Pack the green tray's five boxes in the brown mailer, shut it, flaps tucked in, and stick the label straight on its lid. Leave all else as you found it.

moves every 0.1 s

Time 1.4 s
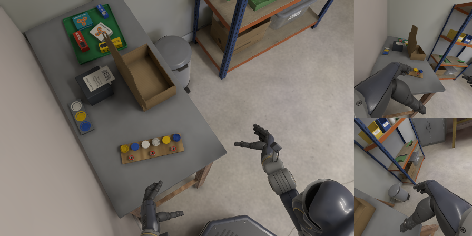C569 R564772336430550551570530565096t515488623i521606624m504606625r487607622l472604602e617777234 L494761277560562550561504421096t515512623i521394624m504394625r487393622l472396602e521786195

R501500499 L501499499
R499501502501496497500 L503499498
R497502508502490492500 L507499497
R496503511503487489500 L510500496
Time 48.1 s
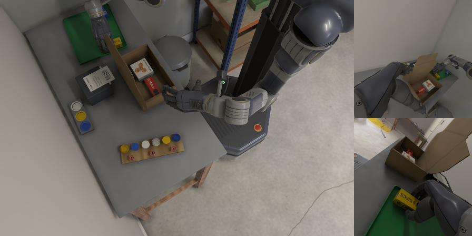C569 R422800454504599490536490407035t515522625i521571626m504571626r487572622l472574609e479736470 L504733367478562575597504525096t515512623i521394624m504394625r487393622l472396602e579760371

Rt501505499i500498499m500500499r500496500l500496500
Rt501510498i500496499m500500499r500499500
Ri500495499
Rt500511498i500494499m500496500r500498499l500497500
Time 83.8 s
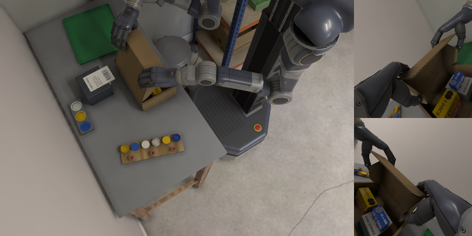C569 R450764429485586450461449423059t515511624i521585625m504585625r487585621l473587609e533761463 L475764388449585509586552501059t515489625i521415626m504416625r488415621l473413609e595761377

R513515507498501504500t502499500 L513515508497499504500t503501500
R511515506498500504500 L511515506498499503500
R509515504499500504500t503498501 L509516505498500503500t503502500
R508516504499500504500 L508516505497500503500
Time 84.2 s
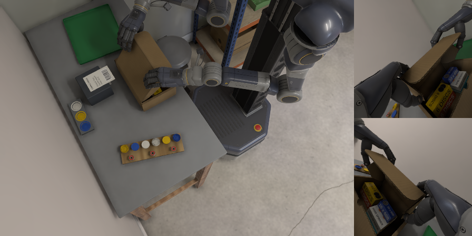C569 R453770431480583449464445425059t515511624i521585625m504585625r487585621l473587609e542760466 L479770390445583506583555499059t515490625i521415626m504416625r488415621l473413609e604760378

R508516503498500504500t502498501 L507516504497500504500
R506514502498500504500t502498500 L505515503497500504500
R504509501 L503509502
Lt502501500
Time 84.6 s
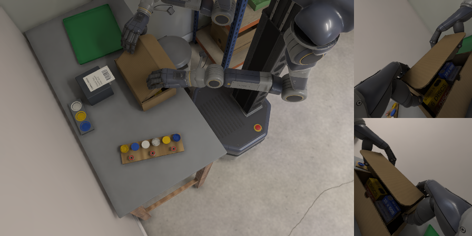C569 R455776432476581447467441426061t515509625i521585625m504585625r487585621l473587609e547760467 L481775392441581502581559496060t516491625i521415626m504416625r488415621l473413609e608759379

hold
L501500500
R501497501501501500500t502496500i500502501m500503500r500503500l500503500
R497482508502503498500 Lt501500500
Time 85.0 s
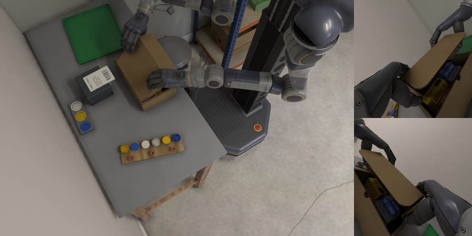C569 R455775433476582448466443426064t515507625i521586625m503586625r487586622l473589609e547760467 L481776392441581503581559497061t516491625i521415626m504416625r488415621l473413609e608759379

R493468514504504495500t502496500 Li500499500r500503500l500502500
R493468511508507493500 Lt500494500i500503500m500502500r500505500l500505500
R496475506510509491500t499501500 Lt500489499i500507499m500503499
R498479503511510490500 Lt501485499i500509500m500504500
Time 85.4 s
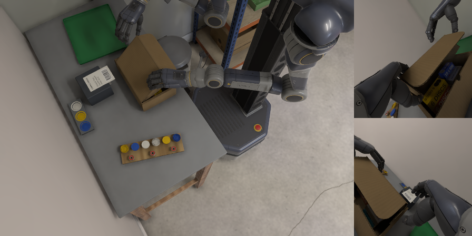C569 R452762438481590461452457424068t517505624i521587626m503587625r487588621l473590609e540761465 L481776392441581503581559497056t515487624i521414625m504418625r488419621l473418609e608759379

R499481502511510490500t498502500 Lt500490500i500506500m500502500
R500483499511510490500 Lt500495500i500507500m500503500r500504500l500503500
R503484496511510490500 Lt499499500i500506500
R509487489511510491500 Lt500501500i500505500m500501500
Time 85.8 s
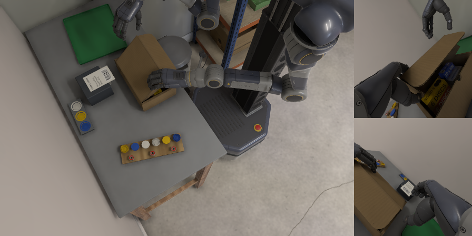C569 R453756438489597478437476426066t515506624i521587626m503587625r487588621l473590609e531761462 L480776392441581503581559497051t515484625i520415626m504420625r488422621l472420609e608759379

R516491480510510491500 L501500500t500501500
R524497470509509492500 Lt500501500i501504500
R531501463508508492500 Lt500501500i501503500m500499500
R533503460508508492500
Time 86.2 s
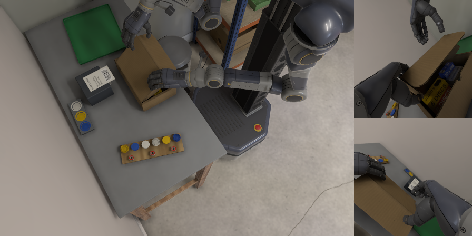C569 R465755424501600494424497435066t515506625i521587626m503587625r487588621l473590609e532761462 L481775392441581503581559497054t515486625i521415626m504420625r488423621l472421609e608759379

R533504460508508493500 Lt501501500i500503500
R530507463508508493500
R526511468508507492500 L500500499
R516517480507506493500 L498496492500503498500
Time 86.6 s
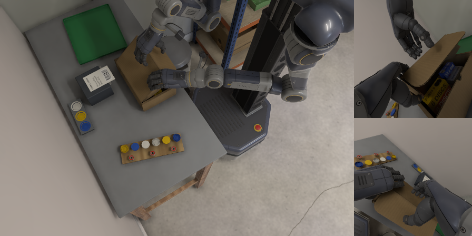C569 R477758411510599505418511443066t515506625i521587626m503587625r487588621l473590609e530760460 L480775391441581503581559497055t514487624i521415626m504419625r488423621l472421609e608759379

R506521492505505495500 L496492486499507496500
R502516498501503499500 L494494489499511494500
R501509500499501502500 L492497495499514493500t500502500i500499500m500496500r500492500l500496500
R501506502498500503500m501500500 L491499497498516493500t500503500l500492500
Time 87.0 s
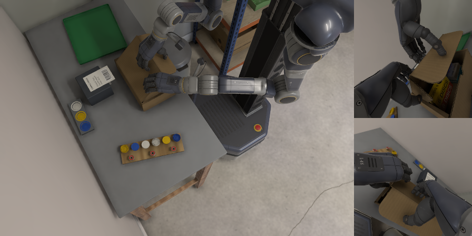C569 R478765408512599508416514448066t515506624i521585626m503588625r487588621l473590609e532761462 L478774387451587511584550481056t515488625i521417626m504418625r488420621l472419609e601760378

R501505502498500504500i500502499 L490499496498516493500
R500504501498500503500i500503499 L489499495499515493500
L488500494499515492500
R500502501499500501500i500503500 L487501493499515492500
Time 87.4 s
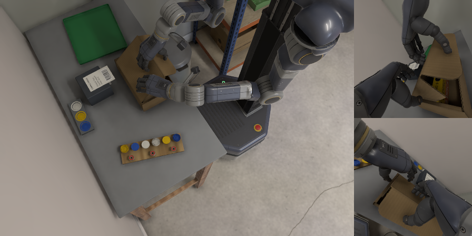C569 R478766408509599505415510448067t515506624i521588625m504588625r487588621l473590609e534761465 L474774385463591519583541462060t515490624i521416626m504416625r488415621l472413609e585761377

R500502501i500500501 L486501493499515492500
R501501501499500501500 L484502493498516492500e454490494
R501501501499500502500m499499500 L481503492498516493500
R500501501i500499500 L477504494499515493500
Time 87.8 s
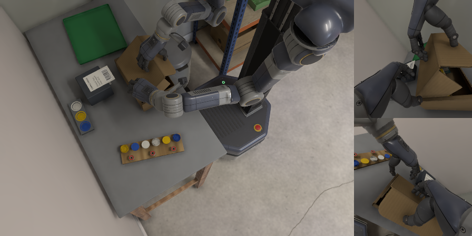C569 R478766408506600504415507448067t515506624i521588626m504588625r487588621l473590609e536761467 L465776381481595525574530440060t515490624i521416626m504416625r488415621l472413609e565756374

R500501501499499501500t500504500r500496500l500495500 L474506495499515492500
Rt500508500i500497500m500498500 L472510501498514492500
R500501501500500501500i500498500 L471513506498513493500
R500501501500500501500t500508500i500497500m501497500r500497500l500499500 L476519511499511495500
